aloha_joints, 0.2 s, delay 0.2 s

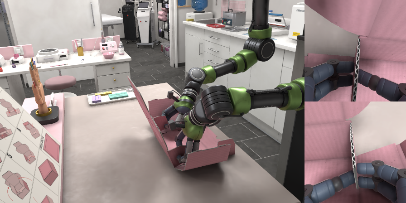R joints -9 -13 96 51 -45 56, 527 -105 27, 72 0 -69, 0 -100 0, 0, tips 0 -6 128, 12 9 129, -12 9 130. L joints -5 1 91 40 -73 83, 546 114 29, 35 0 -94, 0 -100 0, 0, tips 0 7 128, 12 -8 129, -12 -8 131. Torso joints 732. Base. Camera 799 764 527, -24 -89 -39, -96 28 -5
[-0.096, 0.021, 1.595, 0.697, -1.268, 1.440, 0.00, 0.000, 0.007, 0.128, 0.012, -0.008, 0.129, -0.012, -0.008, 0.131, -0.154, -0.222, 1.669, 0.894, -0.787, 0.977, 0.00, 0.000, -0.006, 0.128, 0.012, 0.009, 0.129, -0.012, 0.009, 0.130, 0.732, 0.000, 0.000, 0.000]

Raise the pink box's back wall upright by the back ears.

[-0.095, 0.027, 1.584, 0.699, -1.271, 1.440, 0.00, 0.000, -0.002, 0.123, 0.012, 0.001, 0.126, -0.012, 0.003, 0.123, -0.152, -0.216, 1.653, 0.899, -0.791, 0.971, 0.05, 0.000, -0.011, 0.128, 0.012, 0.013, 0.130, -0.012, 0.014, 0.130, 0.731, 0.000, 0.000, 0.000]
